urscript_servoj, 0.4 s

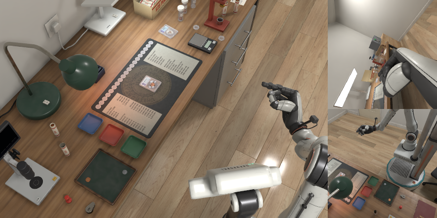R joints -4 17 132 109 79 -76, 605 267 185, 11 99 12, 98 -8 -20, 0, tips 30 63 114, 24 68 177, 8 62 106, -14 57 94, -32 55 84. Torso joints 328. Camera -306 167 1317, 46 29 -84, 51 -86 -2
servoj([-0.0709, 0.2894, 2.3108, 1.9027, 1.3786, -1.3319])
rq_move(255)
set_thumb([0.030, 0.063, 0.114])
set_index([0.024, 0.068, 0.177])
set_middle([0.008, 0.062, 0.106])
set_ring([-0.014, 0.057, 0.094])
set_little([-0.032, 0.055, 0.084])
set_torso([0.328])

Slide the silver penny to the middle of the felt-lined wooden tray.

servoj([-0.1320, 0.3540, 2.3481, 1.7346, 1.6609, -1.7269])
set_thumb([0.031, 0.063, 0.114])
set_middle([0.009, 0.062, 0.106])
set_ring([-0.014, 0.058, 0.094])
